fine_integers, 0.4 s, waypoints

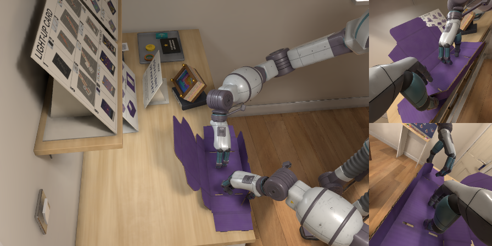R 660 -61 823, 1 0 -100, 16 99 0, 44, tips 21 26 153, 30 89 154, 6 91 154. L 628 139 858, -3 -20 -98, -85 52 -8, 52, tips 22 -21 153, 30 -93 154, 6 -93 154. Base. Camera 945 945 2063, -9 -70 -71, -99 12 1
65995,-6148,82278,2453,31269,35,4385,2086,2580,15262,2959,8940,15408,589,9069,15446,62772,13932,85813,14569,-26359,2454,5193,2193,-2091,15347,3003,-9312,15435,598,-9335,15442,0,0,0

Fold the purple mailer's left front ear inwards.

65866,-6319,81105,2709,31326,17,4665,2404,2334,15328,2959,9140,15508,584,9045,15483,65025,7756,85774,17686,-24000,1383,4924,2064,-2355,15349,2988,-9338,15467,591,-9395,15445,-10,18,0
